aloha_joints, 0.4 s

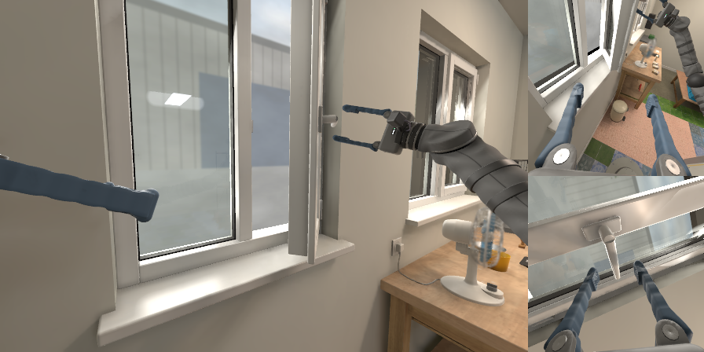R joints 103 26 -50 48 -68 46 -137, 776 -146 1581, 61 75 25, -7 -27 96, 70. L joints 98 56 -15 129 -123 123 3, 357 219 1438, 77 -51 -38, -54 -84 3, 124. Camera 111 11 1492, 99 11 -9, 11 -99 0
[1.704, 0.986, -0.263, 2.260, -2.146, 2.150, 0.057, 1.00, 1.795, 0.456, -0.875, 0.838, -1.192, 0.802, -2.394, 0.57]

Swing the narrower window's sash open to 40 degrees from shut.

[1.705, 0.986, -0.265, 2.260, -2.146, 2.151, 0.057, 1.00, 1.696, 0.682, -0.844, 1.127, -1.175, 0.793, -2.297, 0.57]
